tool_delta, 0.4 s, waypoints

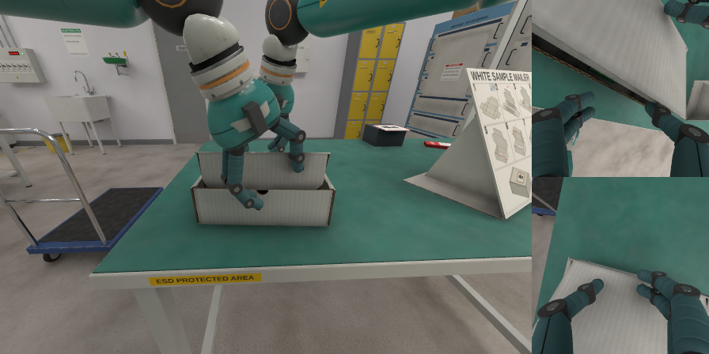R -14 129 425, -21 93 31, 95 12 28, 45, tips 0 -32 145, 12 31 147, -12 30 147. L 15 135 270, 36 89 26, 79 -45 42, 70, tips 0 43 146, 12 -43 147, -12 -43 147. Base. Head 0 26. Camera 238, 0 43 90, 100 0 0

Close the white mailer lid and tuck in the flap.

R493500509501497501499t500500500i500500500m500502501 L502493511500500498503t500504500i500500500m500499500 B500500500 E498499
